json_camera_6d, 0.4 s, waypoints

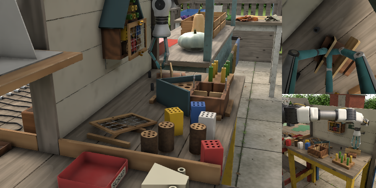R 99 -133 1548, 2 94 34, 100 -1 -4, 1, tips 0 -10 198, 4 3 199, -4 3 198. Base. Camera 1310, -2 -94 -34
{"arm": {"position": [0.099, -0.133, 1.548], "rotation": [0.031, -0.339, 0.940, 0.999, -0.008, -0.036], "gripper": 0.001, "thumb": [0.000, -0.010, 0.198], "index": [0.004, 0.003, 0.199], "middle": [-0.004, 0.003, 0.198]}, "base": [0.000, 0.000, 0.000]}

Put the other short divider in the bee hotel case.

{"arm": {"position": [0.101, -0.190, 1.521], "rotation": [0.014, -0.338, 0.941, 1.000, -0.014, -0.020], "gripper": 0.020, "thumb": [0.000, 0.007, 0.191], "index": [-0.017, -0.010, 0.188], "middle": [0.017, -0.010, 0.188]}, "base": [0.000, 0.000, 0.000]}
